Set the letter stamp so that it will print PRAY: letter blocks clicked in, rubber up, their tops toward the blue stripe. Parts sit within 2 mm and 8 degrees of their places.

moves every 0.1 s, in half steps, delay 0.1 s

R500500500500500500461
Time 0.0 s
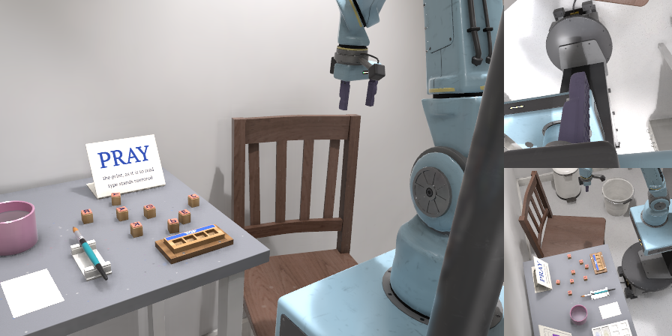C522 R555561490500600500583500556072e565465422

R486500497
R465500494
R435502489
R405508482
R384522477
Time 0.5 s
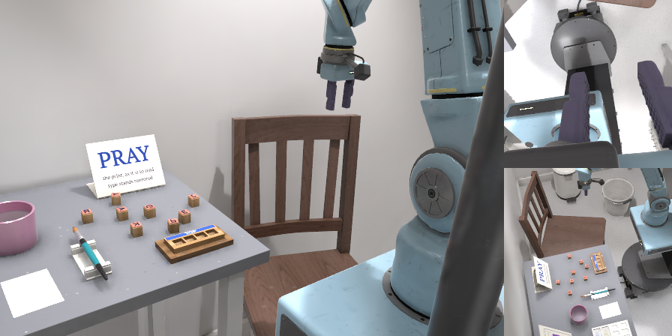C522 R545562488500600500583500556033e563465422

R377536477
R380546478
R380550478
R379552477
R379552477
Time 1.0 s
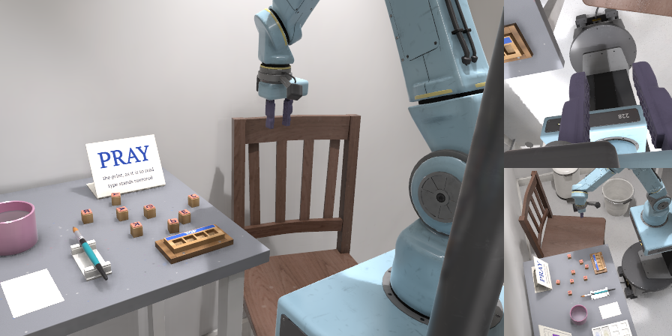C522 R516571483501600500583499556033e548470427

R379552477500502500500
R381550476
R377552477
R380552478
R377552477
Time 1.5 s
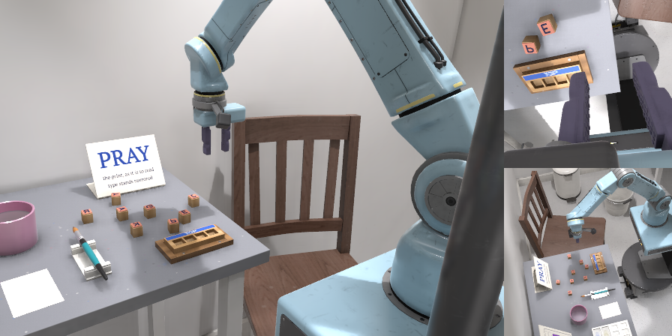C522 R480586477501600500583499556033e527482431

R380552478501500502500
R382552478
R382552478
R387550480
R396550483
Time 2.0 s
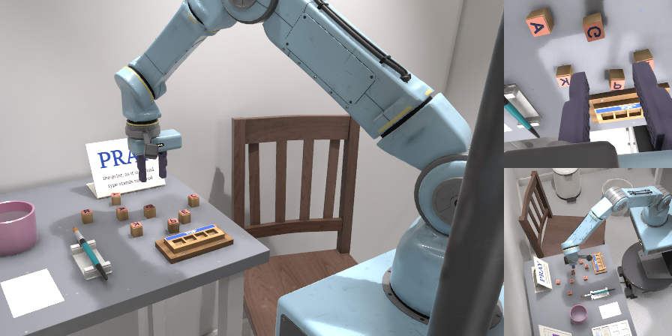C522 R447601470501600500583499556033e505502432

R424544487
R461530494
R487516501
hold
hold
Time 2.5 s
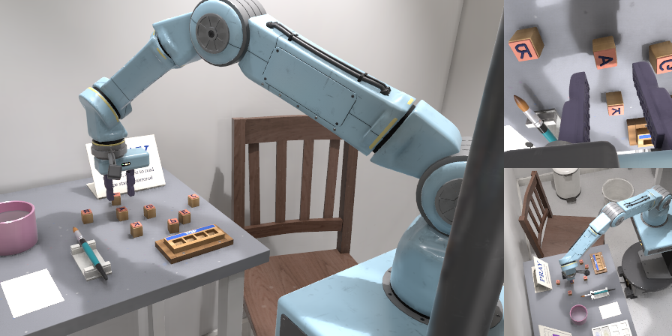C522 R433610468500600500583499556033e494517431

hold
hold
hold
R504514499
R509528494
R507536497
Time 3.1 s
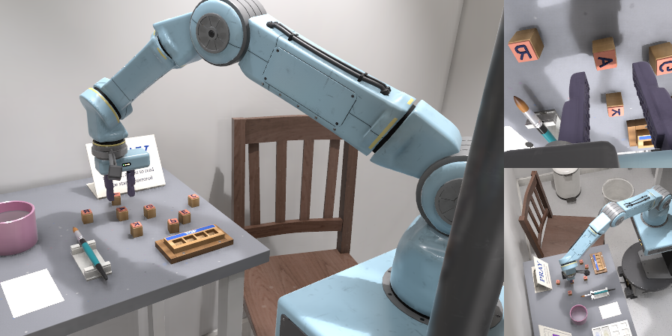C522 R434610468500600500583500556033e494517431

R504532500
R503526501
R503518501
hold
R500502500
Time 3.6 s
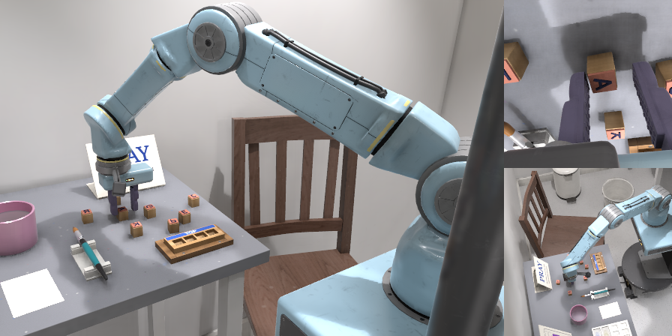C522 R435618468500600500583500556033e493521432

hold
hold
R500500500500500500467
hold
hold
hold
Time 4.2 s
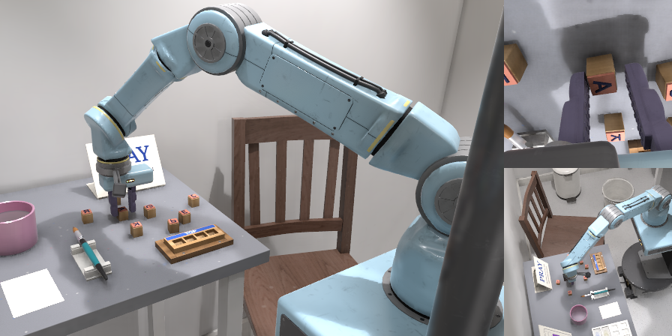C522 R435618468500600500583500556022e492521432

hold
hold
R500496500
R500482500
R504464499500496500500
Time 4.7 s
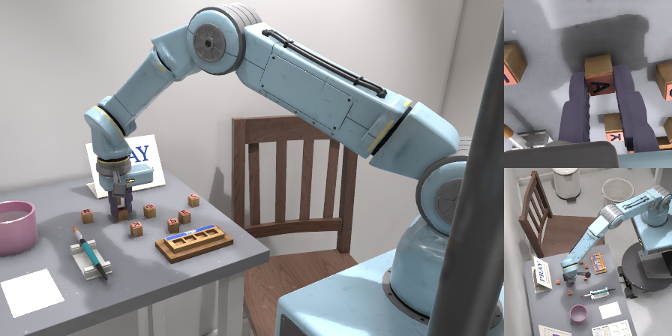C522 R435618468500600500583500556019e493521432

R519448488500480500500
R538442476500462500500
R562456461500436500500
R579478450500418500500
R588494446500410500500
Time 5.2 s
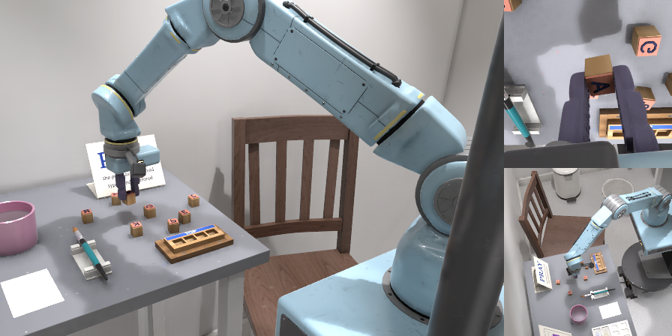C522 R441607464500600500570500571019e500506430

R590498443499408498500
R586500445499410498500
R587502447500410500500
R587506447500412500500
R575510451500422500500
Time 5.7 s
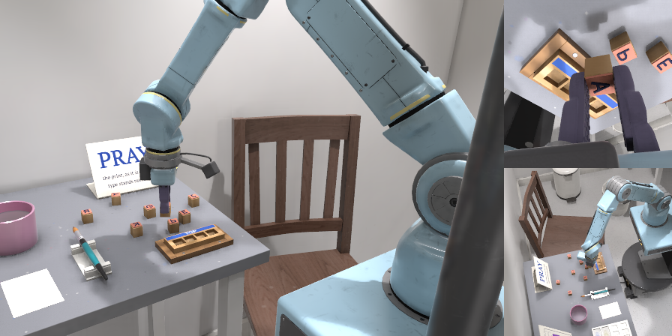C522 R464606449500600500493500600019e515491431

R553512466499444498500
R528510483499472498500
R510508494500488500500
hold
hold
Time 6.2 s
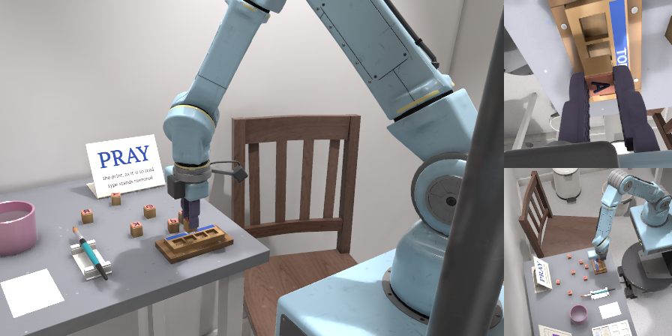C522 R478608440500600500444500583019e520487432

hold
hold
R499506503
R497512503
R499516503
R500514500
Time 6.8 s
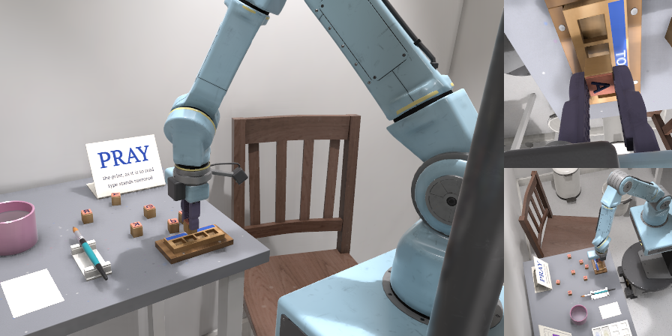C522 R478609440500600500443500582019e519488432

R500512500
R500510500
R500508500
R500506500
R500506500
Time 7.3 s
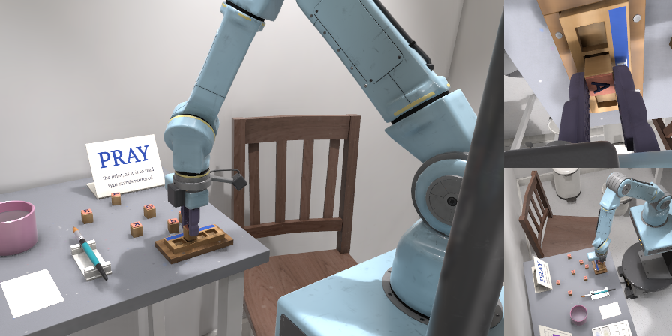C522 R478612440500600500443500582019e517490433

R500504500
R500504500
R500506500
hold
hold
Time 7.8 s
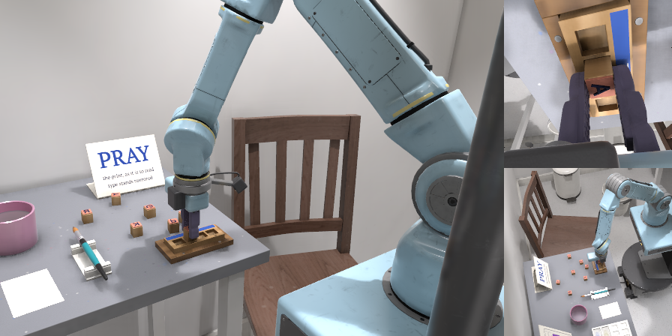C522 R478614440500600500443500582019e516491433

hold
R500496500
R500492500
R500488500
R500486500497500499500
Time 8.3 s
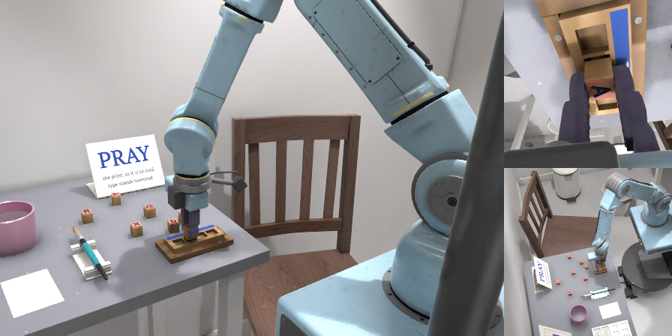C522 R478613440500600500443500582019e517490433

R500486500
R500490500500500500500
R500494500
hold
hold
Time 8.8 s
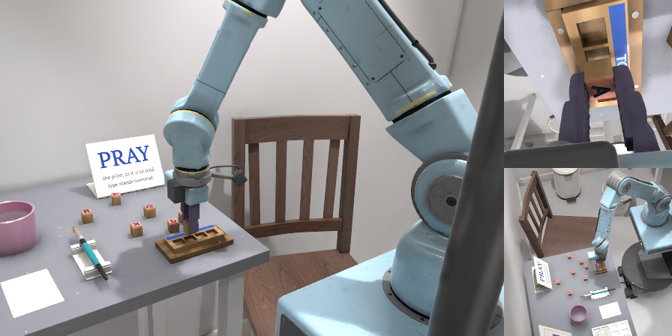C522 R478610440500600500443500582019e519489433

hold
R499502498
R500504500
R500508500
R500512500
R500514500
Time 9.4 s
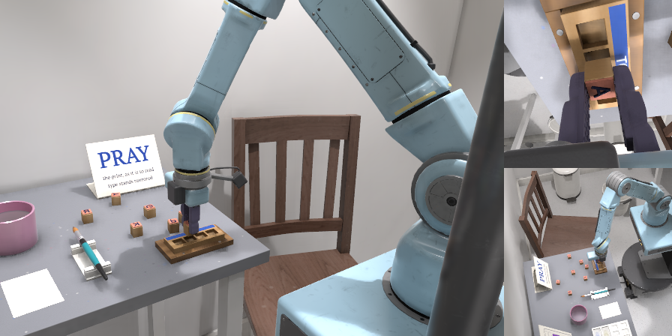C522 R478612440500600500443500582019e518489433

R500510500
R500506500
R500506500
R500506500
R500506500
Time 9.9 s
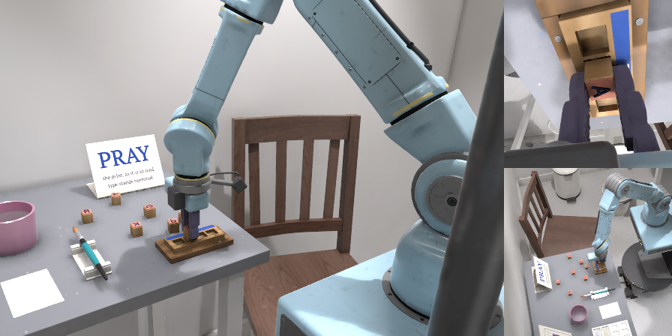C522 R478614440500600500443500582019e517491433

R500506500
R500506500
hold
hold
hold
R500500500500500500510
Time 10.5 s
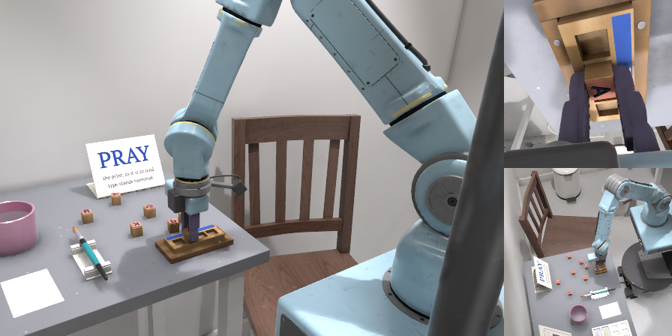C522 R478615440500600500443500582019e516492434

R500500500500500500509
hold
hold
R502496499
R501486497
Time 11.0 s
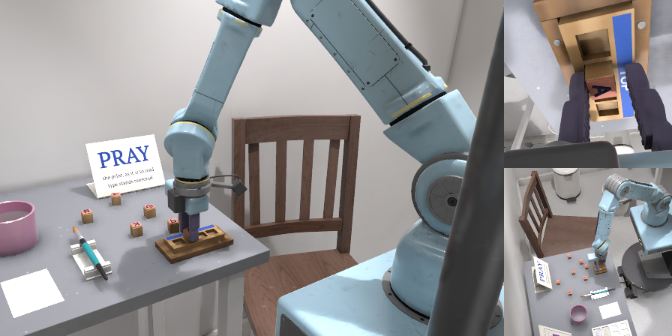C522 R478615440500600500443500582028e516492434

R501480497
R502478499
R502484499
hold
hold
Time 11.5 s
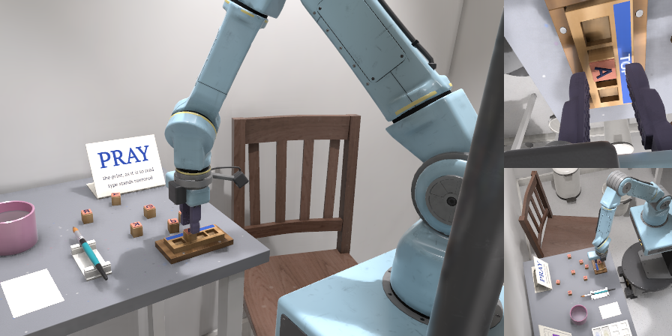C522 R479611440500600500443500582028e519489433

R498500501
hold
R496500506
R492500512
R489502515
R491502514
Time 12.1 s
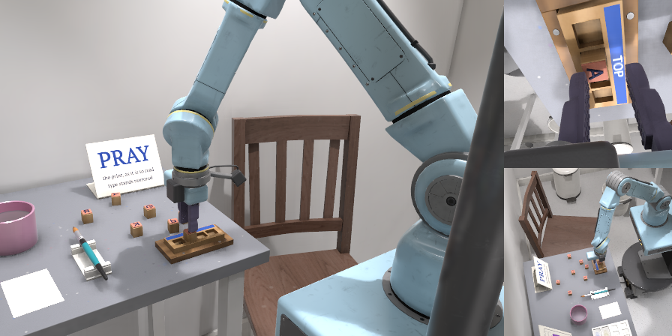C522 R478611441500600500443500582028e519489433

R495504509
R499506503
R500508500
R500510500
R500516500
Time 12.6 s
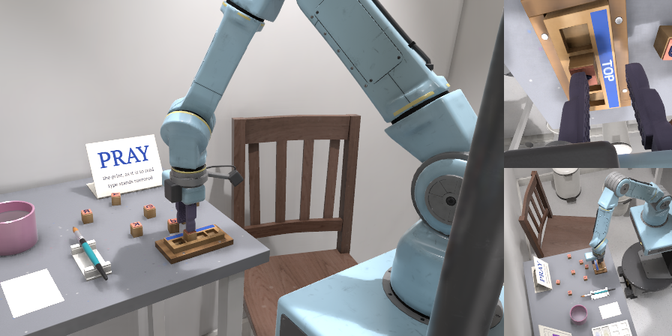C522 R476612443500600500443500582028e518491435

R500520500
R500522500
hold
R501516502
R501508502
R500500500
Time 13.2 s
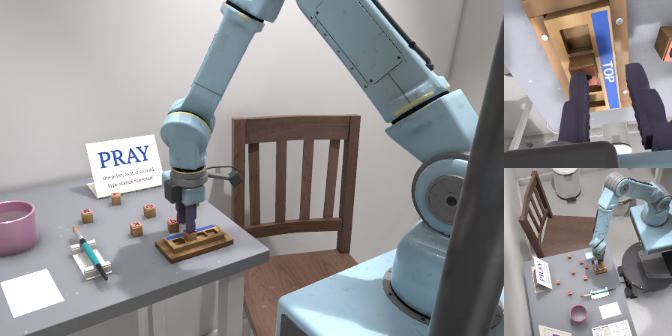C522 R476612443500600500443500582028e518491435

R500494500
R500492500
hold
hold
hold
R505500491
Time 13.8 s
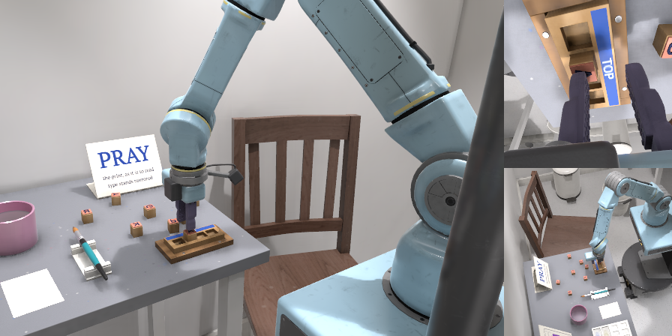C522 R476611443500600500443500582028e518490435

R511500485
R513498484
R508500488
R503502492
R501504497
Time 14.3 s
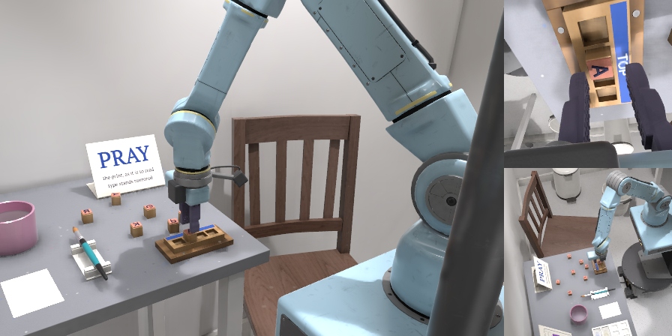C522 R478611440500600500443500582028e519489433

R501510502
R499516503
R498516501
R498514501
R499508503
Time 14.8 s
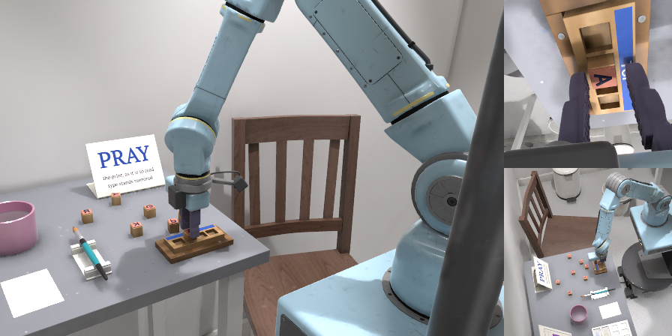C522 R478613440500600500443500582028e517490433

hold
hold
hold
R500500500500500500472
hold
hold
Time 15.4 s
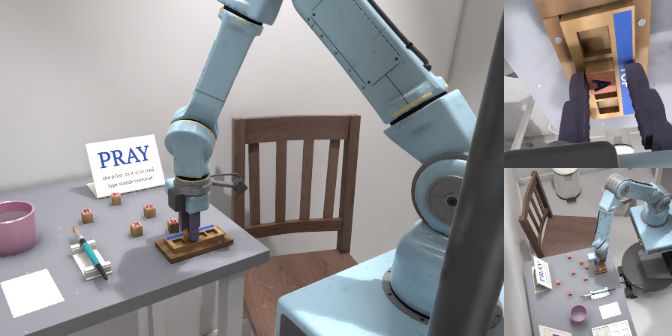C522 R478615440500600500443500582028e516491434

hold
hold
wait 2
R498498501
R498496501
hold
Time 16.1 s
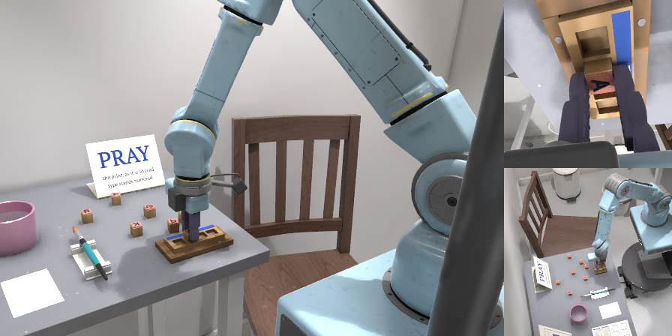C522 R478614440500600500443500582019e516491434

hold
hold
R500502500
R500506500
hold
hold
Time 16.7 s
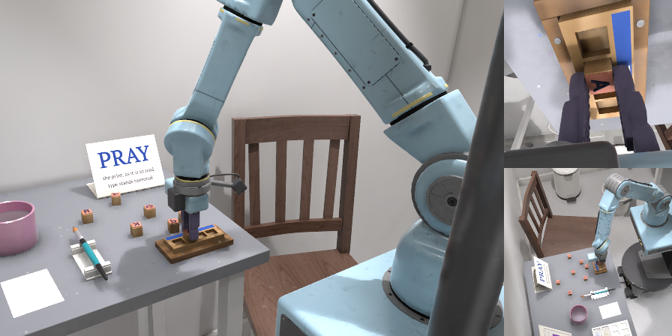C522 R478615440500600500443500582019e516491434

R500502500500500500514
hold
hold
hold
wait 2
R502490499
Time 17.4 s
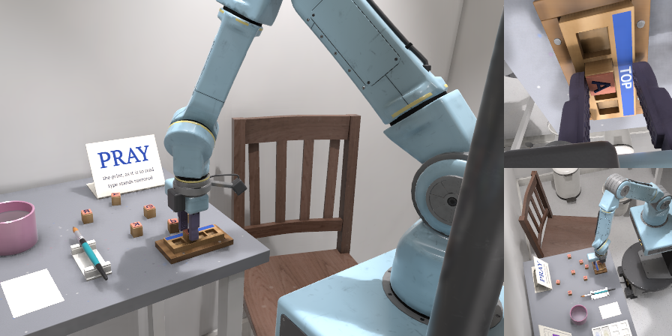C522 R478615440500600500443500582033e516491434

R503480497
R501474497
R496472500
R474470510
R448470520500502500500
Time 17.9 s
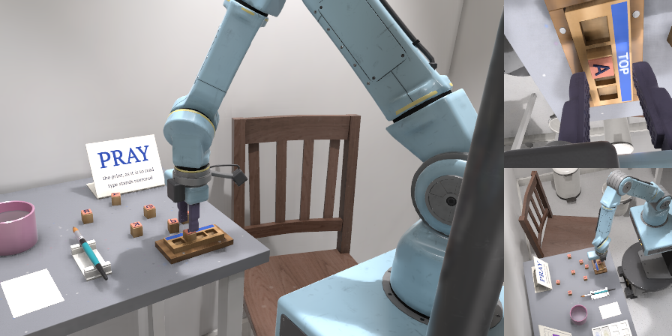C522 R478610440500600500443500582033e519488433

R421482529
R404494535500502500500
R392500538500504500500
R392500538500504500500
R395500539
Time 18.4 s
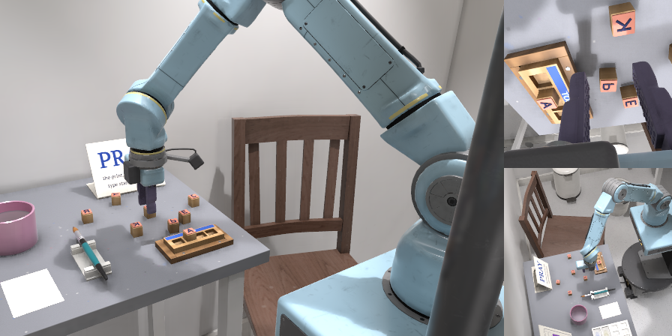C522 R454605449500600500446500584033e513496436

R397502538500502500500
R399512538501504502500
R406522535501504502500
R422524531
R442522521
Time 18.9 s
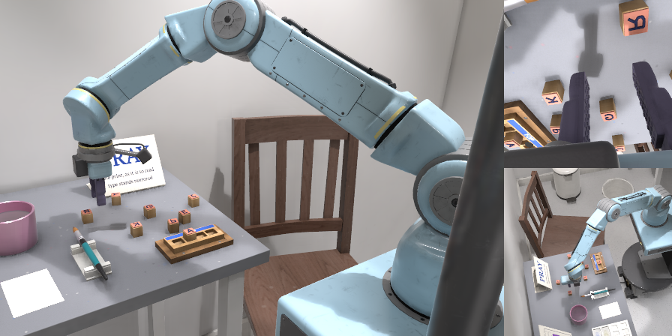C522 R428608459500600500448500585033e498517438

R470512512
hold
R498500501
R500500500
R500502500500502500500
R500510504
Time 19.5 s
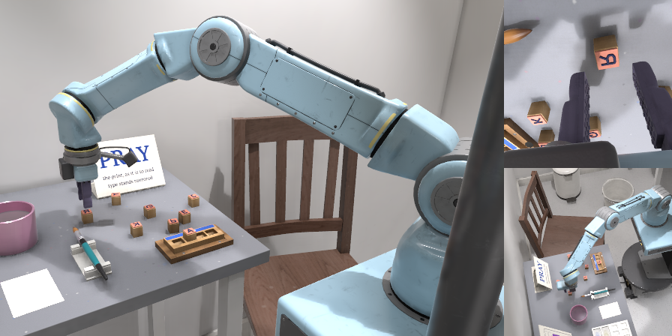C522 R422611461500600500448500585033e493527438

R498522507
R498530507
R497530503
R499522503
R499516503
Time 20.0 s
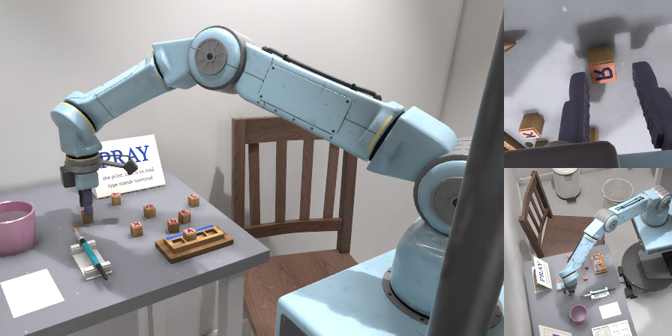C522 R422615463500600500449500586033e492531438

R499508503
hold
hold
hold
R500500500500500500467
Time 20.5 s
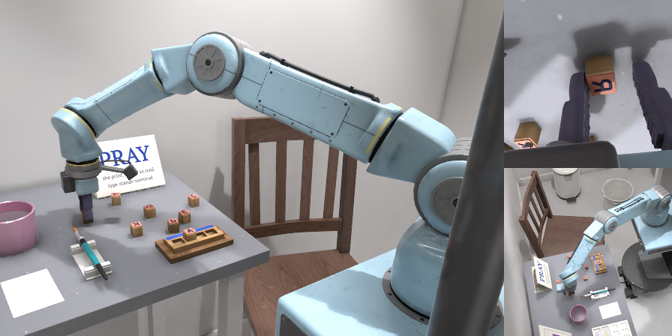C522 R421618463500600500449500586033e491533439

hold
hold
hold
hold
hold
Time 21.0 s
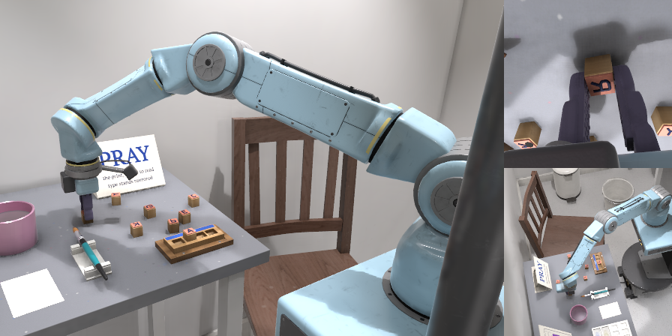C522 R421618463500600500449500586019e491533439

R500492500
R500476500
R509458496
R529446491500498500500
R552444486
R573464478500498500500
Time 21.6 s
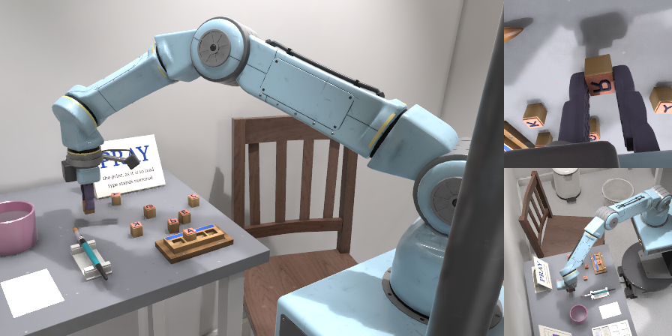C522 R424611462500600500448500586019e494525438

R589484474
R598496470499496498500
R600498471
R603500468500498500500
R602498469500498500500
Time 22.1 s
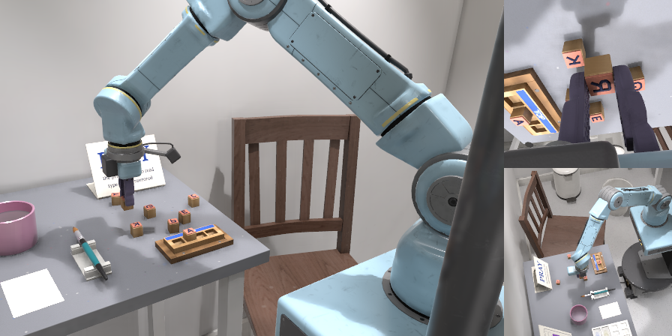C522 R448606455500600500446500584019e508502438

R602500471499496498500
R600502471
R597508473500498500500
R587512475500498500500
R559512481
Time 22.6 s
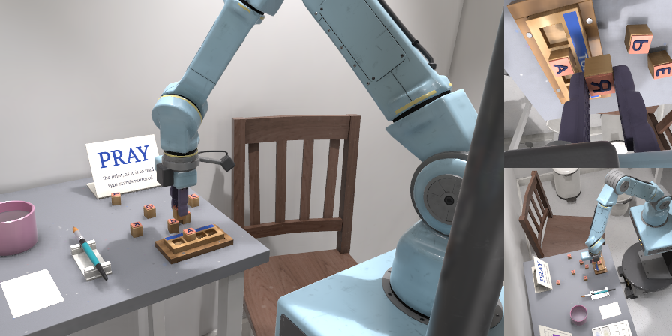C522 R475606446500600500444500583019e521488435

R532510489
hold
R502502499
hold
hold
R498508501500498500500
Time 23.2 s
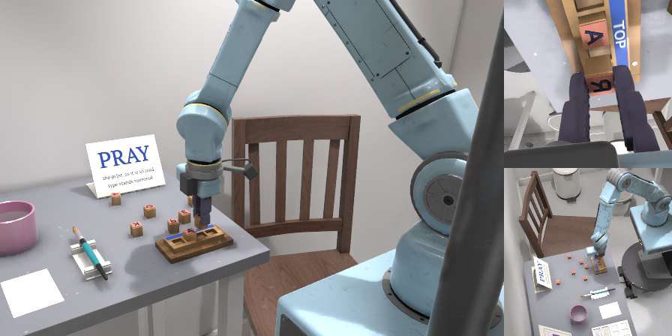C522 R483608444500600500444500583019e523486434

R498514501
R498516501
R500514500
R500512500
R500510500
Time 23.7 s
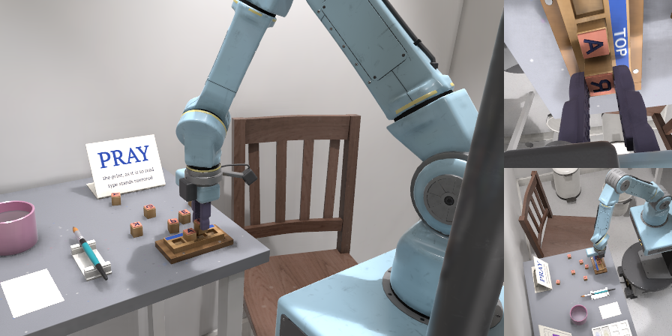C522 R483611444500600500443500582019e521488435

R500506500
R500506500
R500506500
R500506500
R500506500
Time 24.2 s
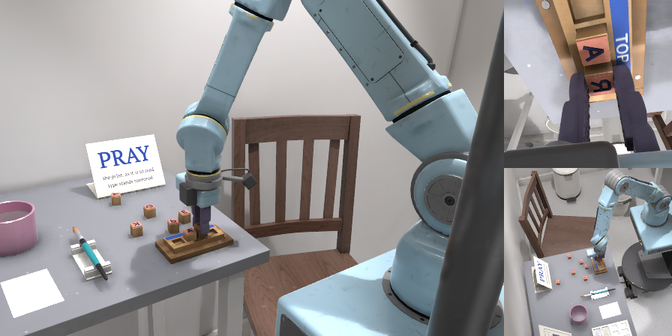C522 R483613444500600500443500582019e520490436

R500506500
hold
hold
hold
R500506500
R500512500
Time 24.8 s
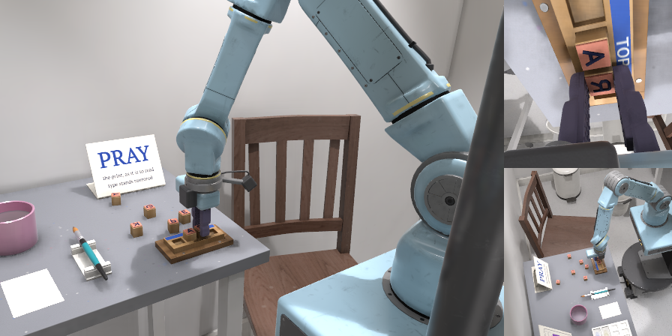C522 R483614444500600500443500582019e519490436

R500514500
R500518500
R500518500
R500516500
R500510500
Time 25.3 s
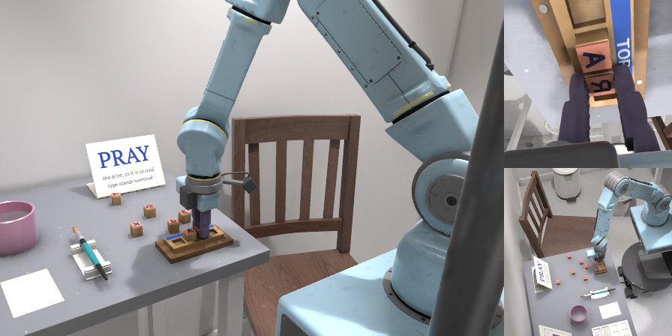C522 R483615444499600500443499582019e518491435

R500504500
R500500500
R500496500
hold
R500496500
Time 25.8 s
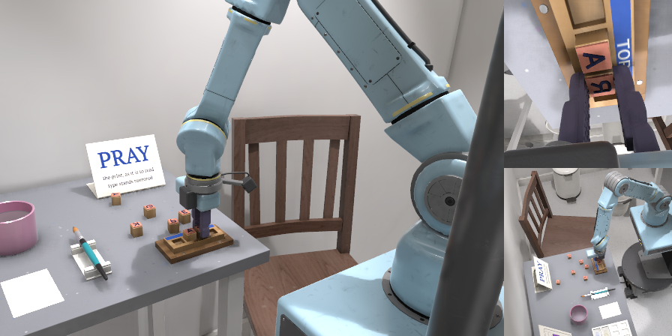C522 R483615444500600500443500582019e519491436

hold
hold
R500504500
R500506500
R500504500
